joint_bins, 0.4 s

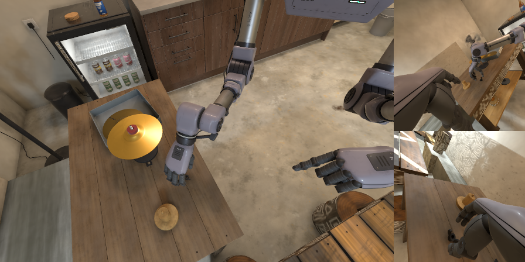R joints 18 -2 85 -2 -66 1, 590 -260 842, 0 0 -100, 100 -1 0, 48, tips 15 16 124, 23 78 126, 5 78 126, -14 79 121, -35 79 110. L joints 23 -4 112 48 -99 -42, 528 84 1026, 15 -33 -93, -37 86 -36, 71, tips 15 12 123, 26 -104 125, 5 -44 74, -11 -40 66, -27 -37 60. Torso joints 491. Base. Camera 789 -79 1448, -51 -30 -81, -43 90 -7

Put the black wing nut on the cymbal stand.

128 121 120 102 135 160 100 128 132 128 128 124 128 128 124 128 128 124 128 129 126 128 128 128 128 128 128 128 188 128 128 128 128 128 128 128 128 128 128 128 128 128 128 128 128 128 128 128
